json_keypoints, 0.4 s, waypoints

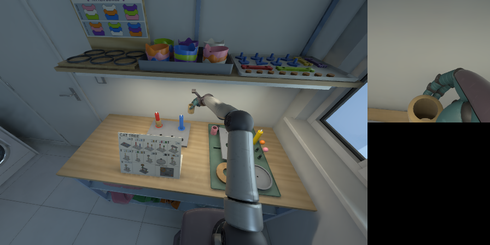R 836 189 276, 13 57 -81, 98 -22 1, 45, tips 15 18 124, 23 78 125, 6 78 125, -10 43 56, -22 41 51. Base. Camera 26 163 861, 72 8 -69, 11 -99 0
{"arm": {"points": [820.1, 120.1, 373.1, 804.2, 195.8, 275.7, 867.6, 181.8, 276.2], "thumb": [15.1, 18.1, 124.2], "index": [23.1, 77.6, 125.4], "middle": [6.2, 78.4, 125.1], "ring": [-10.4, 43.1, 55.9], "little": [-21.9, 41.4, 51.0]}, "base": [0.0, 0.0, 0.000]}

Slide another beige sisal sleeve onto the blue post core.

{"arm": {"points": [818.1, 200.0, 373.3, 794.2, 271.8, 276.8, 844.0, 271.3, 277.0], "thumb": [16.1, 32.7, 121.8], "index": [22.4, 70.4, 124.4], "middle": [5.9, 70.6, 123.4], "ring": [-10.6, 43.4, 55.4], "little": [-21.4, 41.3, 51.0]}}
